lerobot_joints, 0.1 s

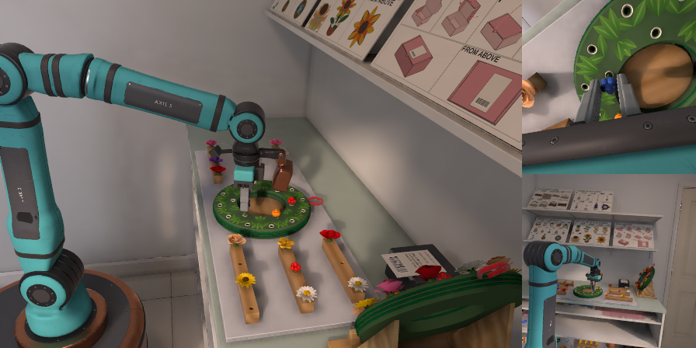R joints 0 -4 108 0 75 5, 611 -1 917, 0 0 -100, 9 100 0, 23. Base. Camera 629 -953 1499, 2 89 -46, 100 0 4
{"j1.pos": 0.1, "j2.pos": -3.8, "j3.pos": 108.3, "j4.pos": -0.1, "j5.pos": 75.3, "j6.pos": 5.1, "grip.pos": 21, "forward.pos": 0.0, "left.pos": 0.0, "turn_left.pos": 0.0}

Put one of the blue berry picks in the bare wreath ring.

{"j1.pos": 0.0, "j2.pos": -3.7, "j3.pos": 109.0, "j4.pos": -0.1, "j5.pos": 74.6, "j6.pos": 5.1, "grip.pos": 15, "forward.pos": 0.0, "left.pos": 0.0, "turn_left.pos": 0.0}
